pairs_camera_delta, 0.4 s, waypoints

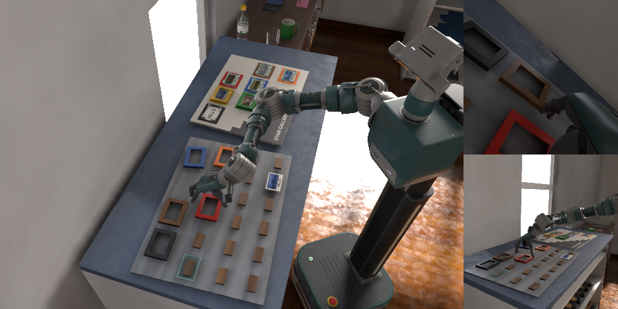R -77 160 1315, 0 65 76, -97 -18 15, 96, tips 15 -9 124, 24 103 125, 6 103 125, -10 40 66, -21 39 60. Base. Camera 1144, 1 -66 -75

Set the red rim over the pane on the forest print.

position x=+0 y=+14 z=+16 rotation rx=+0.0 ry=+0.0 rz=+0.0 grip=-19 thumb thumb_x=+0 thumb_y=+13 thumb_z=+0 index index_x=+0 index_y=-9 index_z=+0 middle middle_x=+0 middle_y=-9 middle_z=+0 ring ring_x=+0 ring_y=+0 ring_z=+0 little little_x=+0 little_y=+0 little_z=-1 | base forward=+0 left=+0 turn_left=+0.0
